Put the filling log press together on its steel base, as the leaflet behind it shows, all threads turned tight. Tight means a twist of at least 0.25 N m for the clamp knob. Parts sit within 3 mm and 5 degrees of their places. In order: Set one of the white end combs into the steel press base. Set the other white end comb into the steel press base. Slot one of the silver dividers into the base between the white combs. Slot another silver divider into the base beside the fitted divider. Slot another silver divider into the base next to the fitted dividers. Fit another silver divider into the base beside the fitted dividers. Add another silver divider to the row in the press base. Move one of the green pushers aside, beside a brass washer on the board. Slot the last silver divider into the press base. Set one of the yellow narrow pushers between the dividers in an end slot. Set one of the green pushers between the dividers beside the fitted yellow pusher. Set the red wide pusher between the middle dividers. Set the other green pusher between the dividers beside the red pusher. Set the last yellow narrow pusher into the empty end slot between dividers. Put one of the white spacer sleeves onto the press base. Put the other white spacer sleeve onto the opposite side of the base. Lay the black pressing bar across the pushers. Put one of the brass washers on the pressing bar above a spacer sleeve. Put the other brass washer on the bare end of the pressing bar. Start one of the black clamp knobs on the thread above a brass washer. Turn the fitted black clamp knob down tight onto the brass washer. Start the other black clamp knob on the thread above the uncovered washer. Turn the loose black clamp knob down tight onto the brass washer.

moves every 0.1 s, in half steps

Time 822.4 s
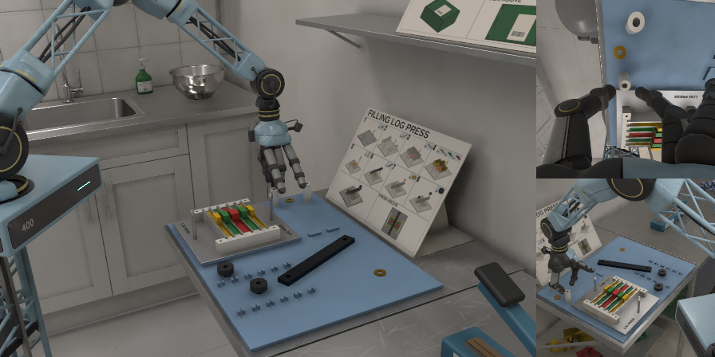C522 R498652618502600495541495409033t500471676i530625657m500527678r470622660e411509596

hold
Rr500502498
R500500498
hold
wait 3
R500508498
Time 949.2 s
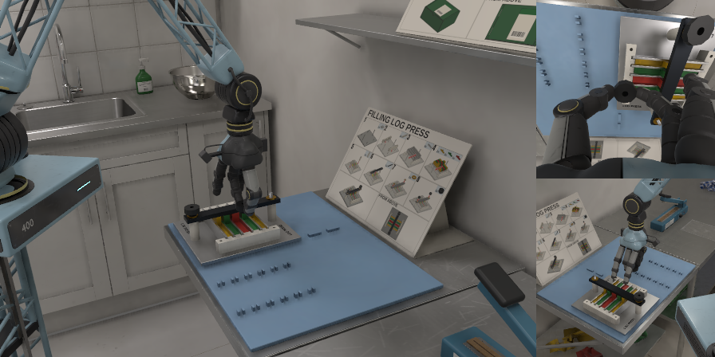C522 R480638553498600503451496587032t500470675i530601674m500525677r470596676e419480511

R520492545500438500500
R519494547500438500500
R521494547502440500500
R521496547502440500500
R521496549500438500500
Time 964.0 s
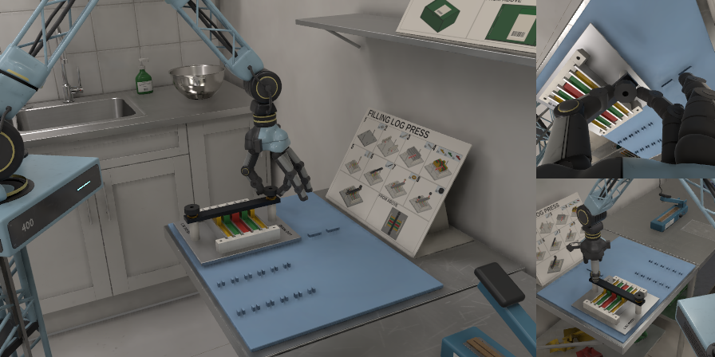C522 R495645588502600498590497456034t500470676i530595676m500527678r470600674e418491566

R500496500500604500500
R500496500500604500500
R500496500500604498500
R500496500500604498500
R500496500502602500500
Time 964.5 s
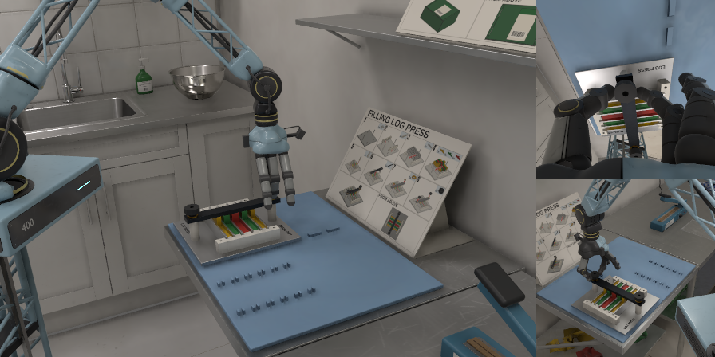C522 R495646588500600497514497401034t500470676i530595676m500527678r470600674e413495579

R502496500502602500500
R502494500500600500500
R502494500500600500500e479524546
R502496500502600500500
R502494500502598498500
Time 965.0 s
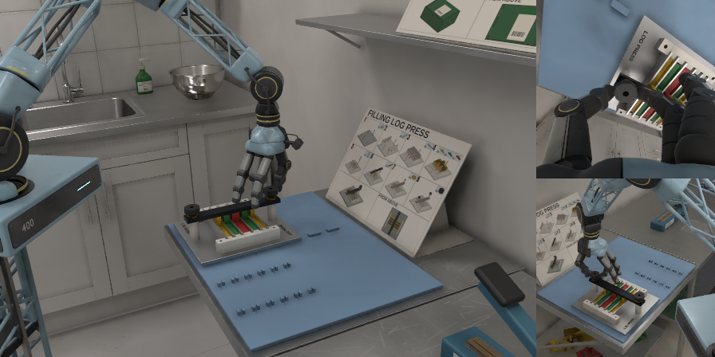C522 R495646589498600499429498430034t500471676i530595676m500528678r470600674e409501590

R502494500500598500500
R502494500500600500500
R502494500500586500500
R502494498502550500500
R502496498500518500500t500507498m500487496r500499500
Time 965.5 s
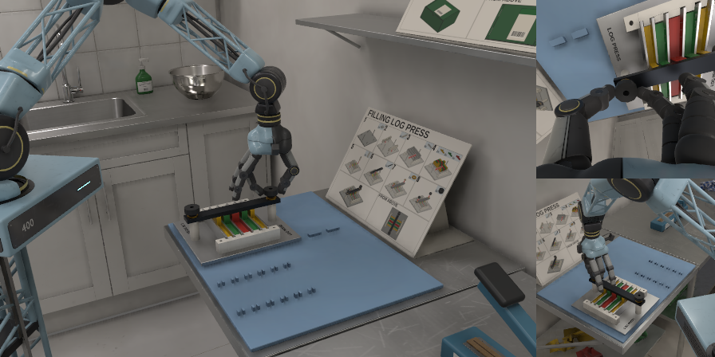C522 R496646589497600501400497491034t500471676i530595676m500528678r470600674e405507598

Rt500501500m500498500r500499500
R500496498500484500500t500499500m500500499r500501500
R500496498500446500500t500499500m500500499e506486482
R497498497498414500500t500498500m500500499
R496502499498400500500t500498500r500499500
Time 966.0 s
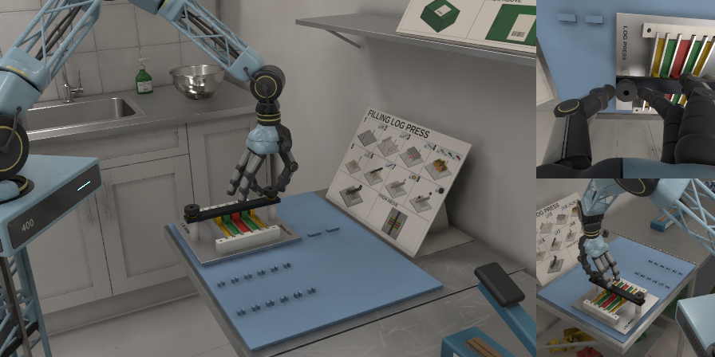C522 R496645589498600499414497450037t500470676i530595676m500530678r470601674e406504595

R498502498500398500500t500496500m500503500
R498500498500400500500
R498498498498400500500t500497500
R498500498498400500500i500513493r500512493
R500500498500400500500i500520489r500516490
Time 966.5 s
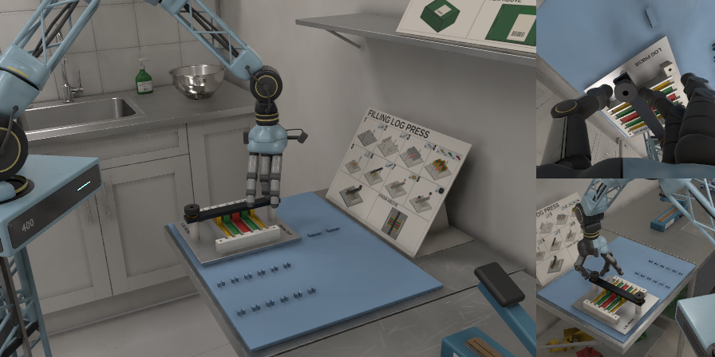C522 R495645588499600497481497402044t500466676i530598675m500533678r470603673e411498584

R500500498500400500500t500499500i500520488r500516490
R500498500500400500500i500516489r500512490e514484462
R500500500498400500500i500511492r500509493
R500500498498400500500i500507494r500505496
R500500498500400500500r500506494
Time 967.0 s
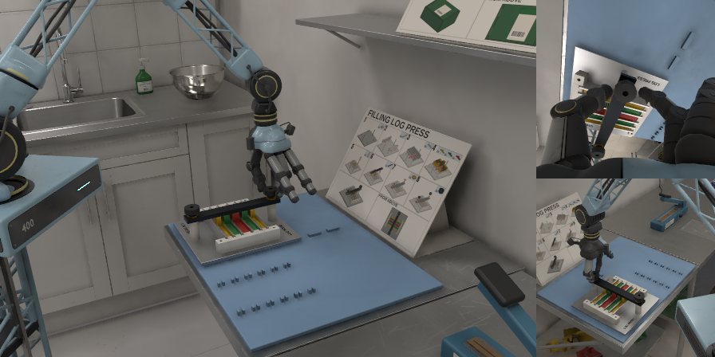C522 R495645588502600497568496427044t500465676i530623659m500533678r470620661e415493573

R500500498500400500500i500502498
R500500500500400502500i500503497r500503497
R502500500498400502500
R502500500500402500500i500505496
R500500500500402500500i500503497
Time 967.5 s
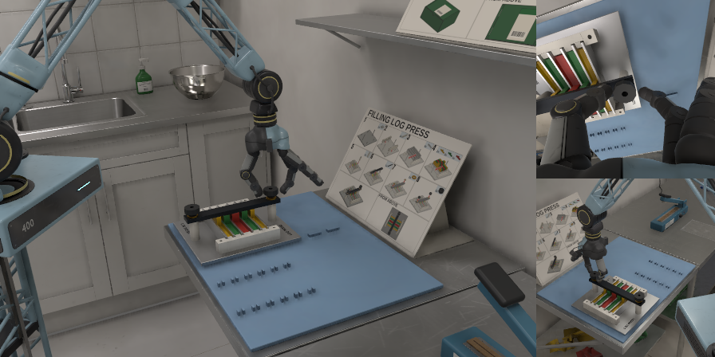C522 R496645588504600499599497511044t500465676i530622660m500533678r470625657e421490559

R500500500500400500500i500503497
R502500500500400500500
R500500500500400502500
R500500498498400502500
R502500500500400500500
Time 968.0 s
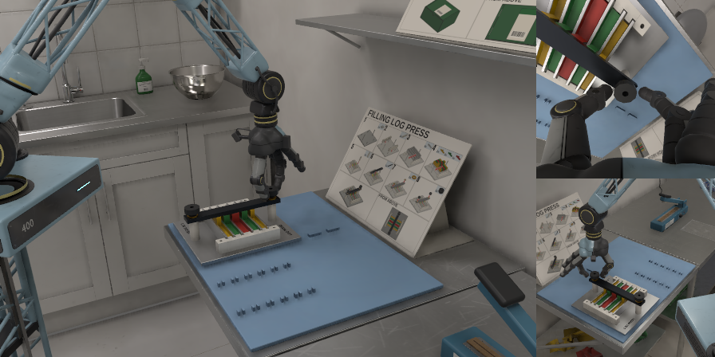C522 R496645589503600502549497587044t500465676i530624657m500533678r470625657e428490546

R500500500500400500500
R498500498500400502500e525508457
R498500500500400502500
R500502502500400500500
R500500500500402500500
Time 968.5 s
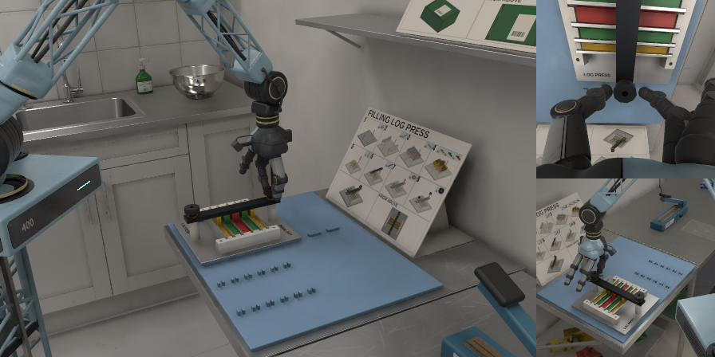C522 R496645589500600503459498591044t500465676i530624657m500533678r470625657e435493534

R500500500500402500500
R500500500500400500500
R500500500498400502500
R500500500498400502500
R500500500500400500500
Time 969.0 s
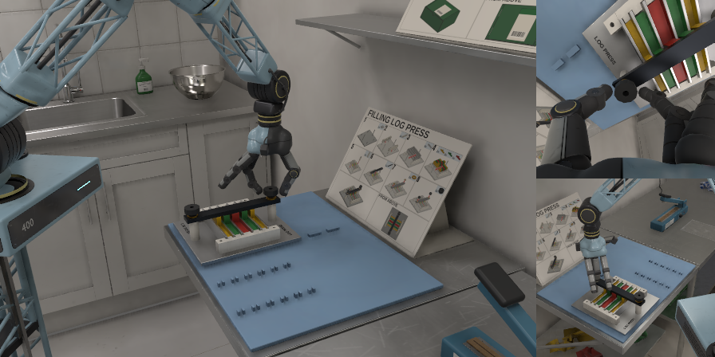C522 R496645589498600501402498521045t500465676i530624657m500533678r470625657e442499522

R498500498500400500500
R498500498500400500500
R500502500500400502500
R500502500500422502500t500504500m500497500
R500500500500462500500t500505500m500495500
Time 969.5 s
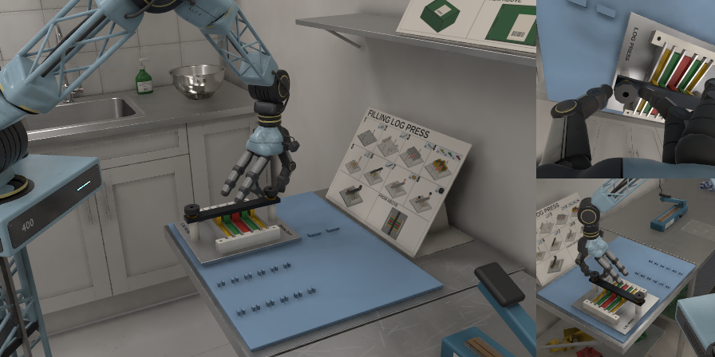C522 R496645589498600499424497435042t500467676i530624657m500532678r470625657e448506512

R498498500500490500500t500505500
R498500500t500505500m500496500
Rt500502499m500497499
Rt500507498i500495504m500489497r500495505
Rt500512496i500493506m500482494r500493506
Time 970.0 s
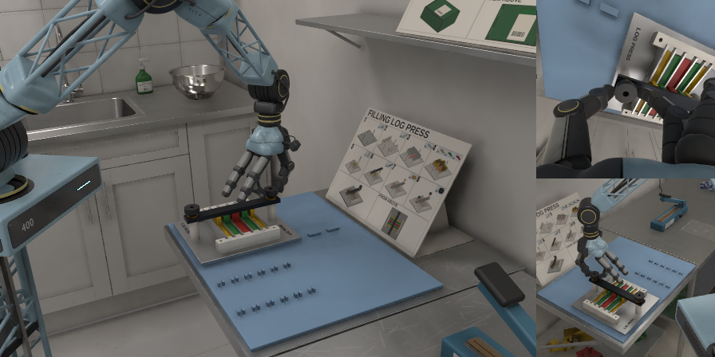C522 R496645589498600499425497434036t500469676i530623658m500529678r470624657e448506512

R500500500500512500500t500514496i500492506m500480494r500493506
R500500500500534500500t500514496i500492506m500480494r500492506
R500498500500560500500i500492506r500492506
R500498500500584500500i500492505r500492506
R500498500500596498500i500492505r500492505
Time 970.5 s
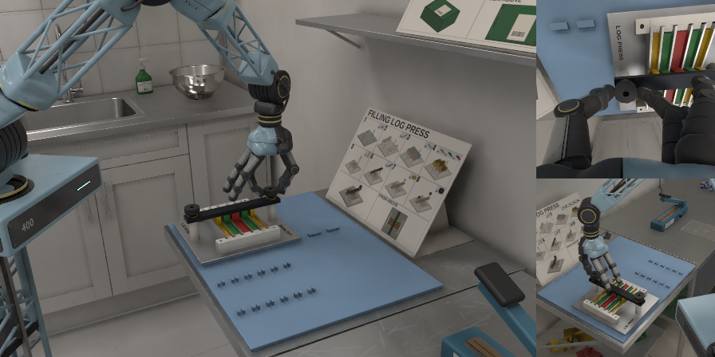C522 R496645589497600500405497470034t500470676i530611668m500527678r470612667e446503516

R500498500500600498500i500492505r500492505
R500498500500600500500i500492505r500493504
R500498500502598500500i500492504r500493504
R500500500500598498500i500492504r500494503
R500500500500600498500
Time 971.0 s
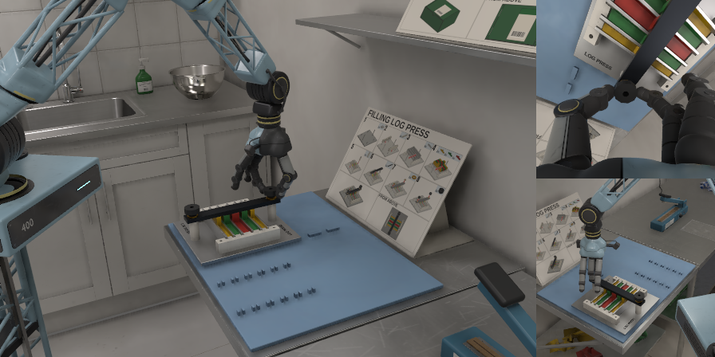C522 R496645589499600502425498566033t500470676i530598675m500527678r470600674e440496526

R500498500500600500500i500496502r500496502e470480550
R500498500500598500500
R500498500500598500500r500497501
R500498500500600498500
R500498500500600498500r500498501
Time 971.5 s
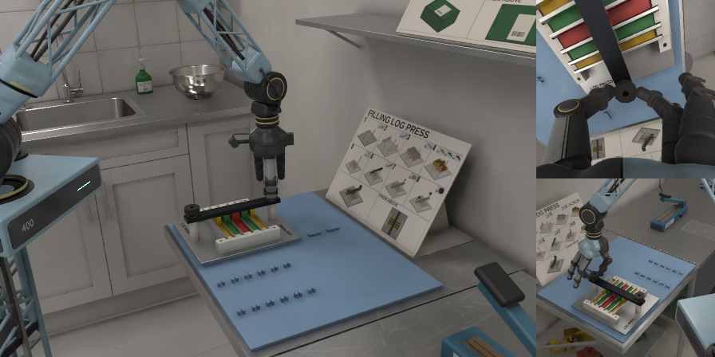C522 R496645589501600503508497600033t500470676i530595676m500527678r470596676e432492539

R500498500500598500500
R500498500502598500500
R500498500500598498500
R500498500500600498500
R500498502500600500500
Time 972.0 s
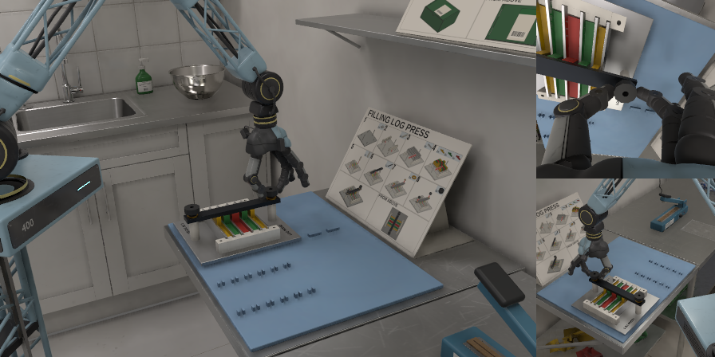C522 R496645588503600501584497554033t500470676i530595676m500527678r470595677e425490551

R500498502500598500500
R500498502500600500500
R500498500502602498500
R500498500502602498500
R500496500500602500500e474510557
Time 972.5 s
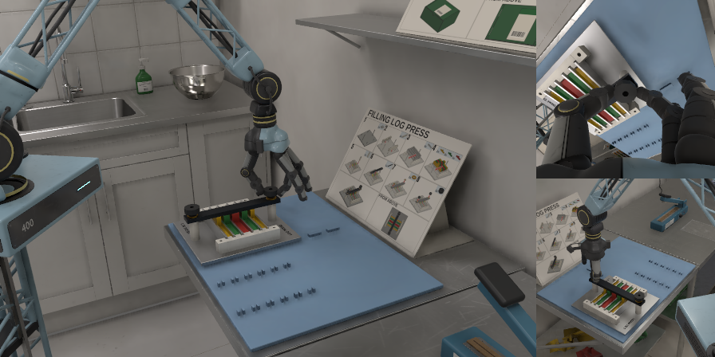C522 R495646588503600499596497472033t500470676i530595676m500527678r470595677e419491564

R500496500500604500500
R500496500500604500500
R500496500500604500500
R502496500500602500500
R502496500500602498500
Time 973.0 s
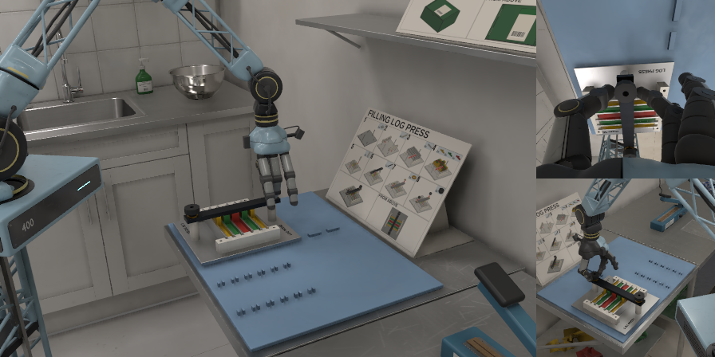C522 R495646588500600497532497405033t500470676i530595676m500527678r470595677e414495578

R502496500500604498500
R502496500502602500500
R502496500502600500500
R502496500502598500500
R502496502500598500500e481526545
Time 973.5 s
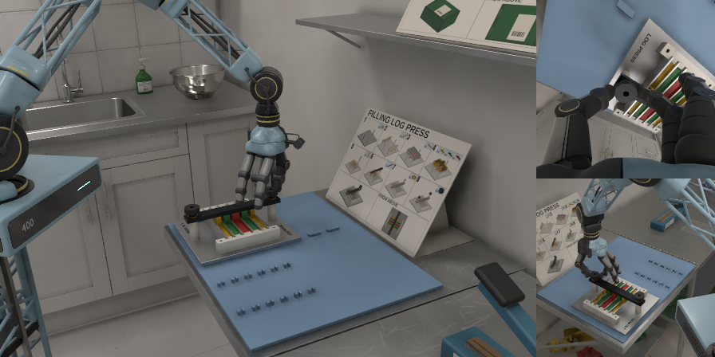C522 R495646588498600499435498424033t500471676i530595676m500527678r470595677e409500589

R502496500500600500500
R500496500502600500500
R500496500502596500500
R500496500500564500500
R500496502500530500500t500510497m500483494
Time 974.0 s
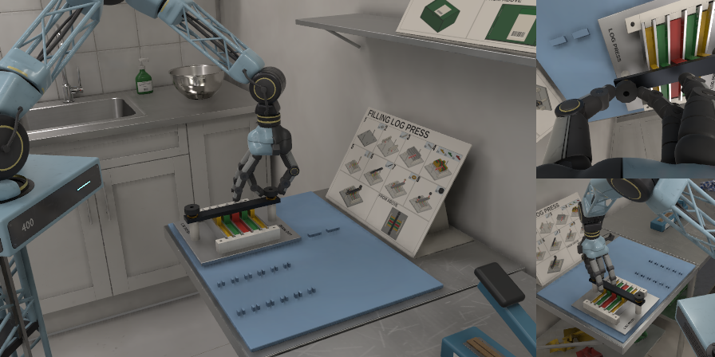C522 R496646588498600500400498490033t500472676i530595676m500528678r470595677e405507598

Rt500504499m500493498
R500496500500494500500t500499500m500501500
R500496500500460500500
R498498498500424500500t500499500e510482473
R497500497498404500500t500499500m500500499
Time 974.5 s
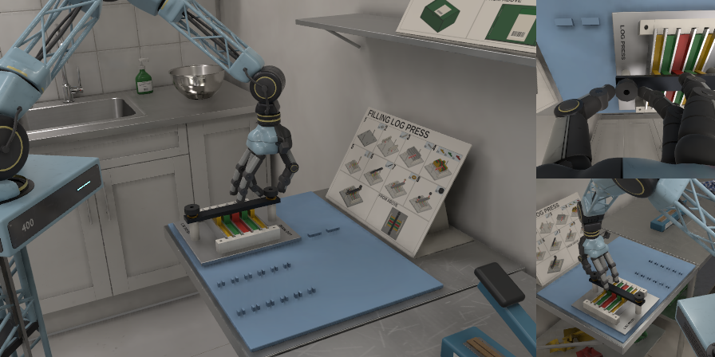C522 R496645589498600500410498457037t500470676i530595676m500531679r470595677e406505596

R500502498498398500500t500497500m500501500
R498500500498398500500t500494500i500509496m500504500r500509496
R499500496498400500500t500495500i500519490m500503500r500517491
R498500498500400500500t500497500i500519489r500521487
R498500498500400500500i500513491r500516488
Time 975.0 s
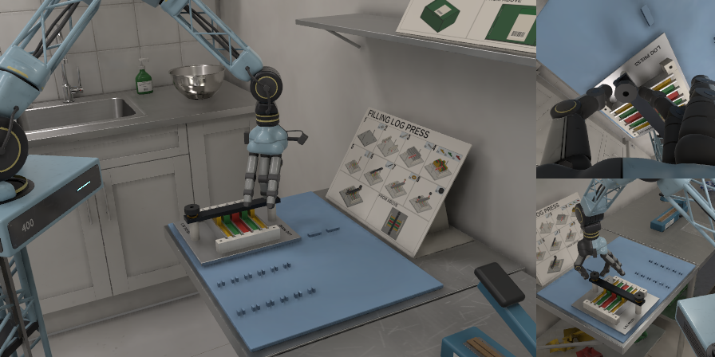C522 R496646589499600497482497402045t500465676i530613667m500533678r470613666e411498585

R498500498500400500500i500508493r500512490
R498500500498400500500i500509492r500508493
R500500500498400500500i500508493r500506495
R500500498500400500500
R500498498500400502500e519486457
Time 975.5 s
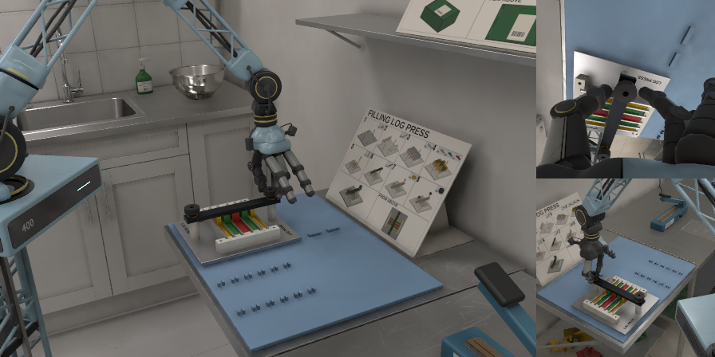C522 R495646588502600497569497428045t500465676i530624657m500533678r470624657e415493573

R500500498498400502500
R500500500498400500500
R502500500500400500500
R502498498500402500500
R502500500500402502500
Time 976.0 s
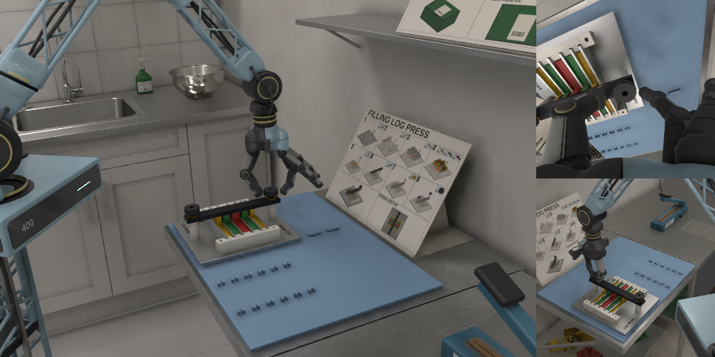C522 R496645588504600499600496504045t500465676i530624657m500533678r470624657e421491561

R500500500500400502500
R502500500500400500500
R500500500500400500500
R500500500500400500500
R500500498500400502500
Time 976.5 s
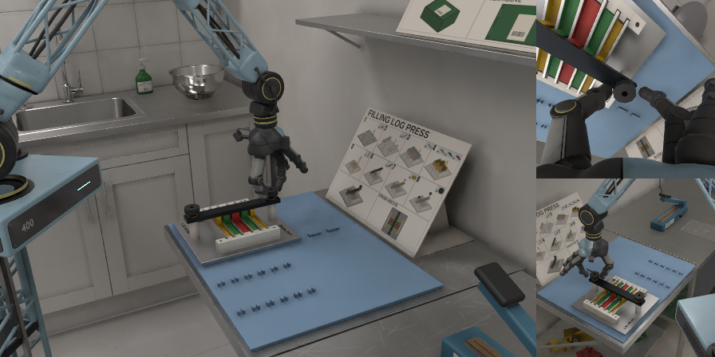C522 R496645589503600502556497583045t500465676i530624657m500533678r470624657e428490547

R500500500500400502500
R500502500500400500500
R500502500500400500500e524510460
R500500500500402502500
R500500502500402500500
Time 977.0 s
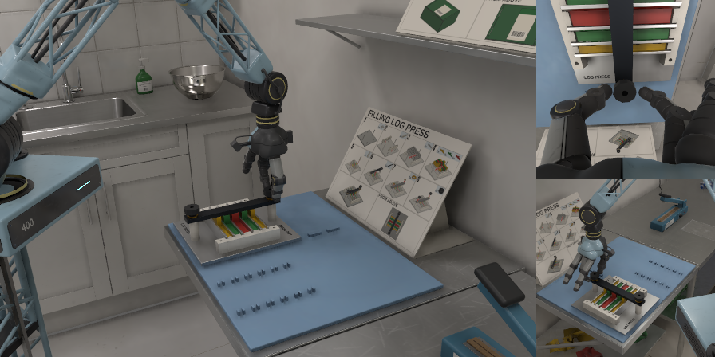C522 R496645589500600503458497591045t500465676i530624657m500533678r470624657e435493535

R500500498500400500500
R498500500500400500500
R500500500498400500500
R500500500498400500500
R500500500500400502500
